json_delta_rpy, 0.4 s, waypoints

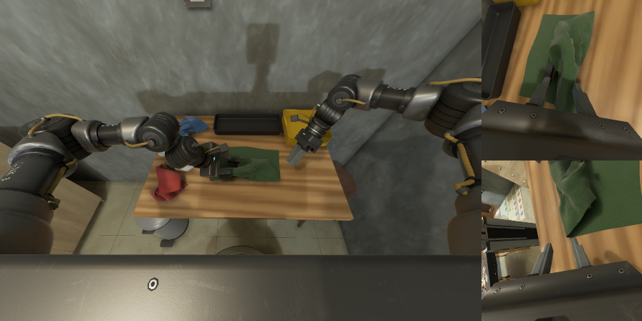R 475 -189 94, -44 51 -74, 85 -3 -53, 36. L 466 53 79, 33 -50 -80, -92 1 -38, 45. Base. Head 0 55. Camera 122 0 602, 57 0 -82, 0 -100 0

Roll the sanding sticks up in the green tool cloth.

{"right": {"position": {"x": 0.1, "y": -0.1, "z": -0.2}}, "left": {"position": {"x": 21.4, "y": 90.5, "z": 31.7}, "rotation": {"roll": 10.6, "pitch": 21.9, "yaw": 3.6}}}
